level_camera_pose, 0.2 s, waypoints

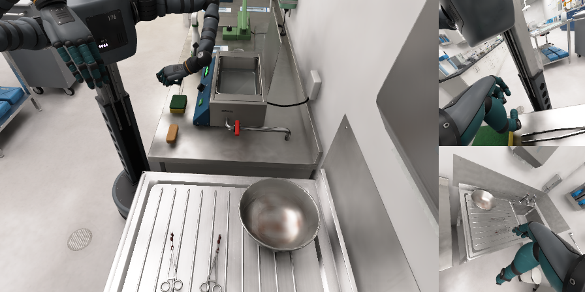R -293 323 555, 0 100 0, 66 0 -75, 96, tips 15 -12 123, 21 106 124, 4 106 125, -13 107 122, -28 104 102. L -227 671 1032, -36 91 21, 92 32 21, 20, tips 16 -23 106, 17 -71 108, 6 -43 74, -10 -40 66, -22 -39 59. Camera 1642, 0 72 69, 100 0 0
R427581389500600500566500425096t500500500i500500500m500500500r500500500l500500500 L443668508464591521592532521020t500500500i500500500m500500500r500500500l500500500

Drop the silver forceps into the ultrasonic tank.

L448672518476594524597521514020t500499500
